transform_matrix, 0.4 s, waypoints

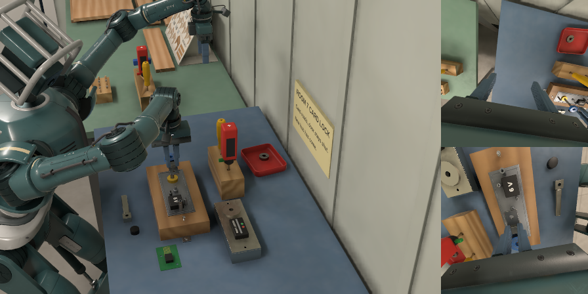R 389 33 979, 0 0 -100, -96 -28 0, 13. L 452 450 1122, 0 -1 -100, 25 -97 1, 74. Base. Camera 622 -1318 1932, -6 83 -55, 100 5 -2
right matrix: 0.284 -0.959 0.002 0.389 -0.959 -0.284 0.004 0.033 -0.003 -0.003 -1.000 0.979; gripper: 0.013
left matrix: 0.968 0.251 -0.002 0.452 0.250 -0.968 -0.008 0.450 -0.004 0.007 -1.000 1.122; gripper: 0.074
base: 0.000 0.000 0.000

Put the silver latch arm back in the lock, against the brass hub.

right matrix: 0.285 -0.959 0.001 0.389 -0.959 -0.285 0.000 0.033 0.000 -0.001 -1.000 0.938; gripper: 0.000
left matrix: 0.964 0.265 0.001 0.452 0.265 -0.964 -0.005 0.450 0.000 0.005 -1.000 1.122
